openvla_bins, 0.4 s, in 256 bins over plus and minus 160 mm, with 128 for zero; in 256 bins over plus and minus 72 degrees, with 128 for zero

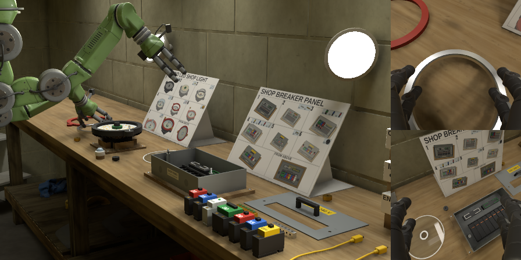R -57 -189 1774, 69 69 20, 7 22 -97, 126, tips 18 -74 147, 18 74 147, -18 74 147, -18 -74 147. L -431 -29 2379, 29 59 75, 90 10 -43, 121, tips 18 69 147, 18 -68 146, -18 -62 149, -18 62 149. Base. Camera 544, 0 -98 -22

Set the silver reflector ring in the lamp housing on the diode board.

128 128 128 128 128 128 255 128 128 128 128 128 128 128 128 128 128 128 128 128 103 122 128 128 128 244 128 128 128 128 128 128 128 124 126 128 131 126 128 128 128
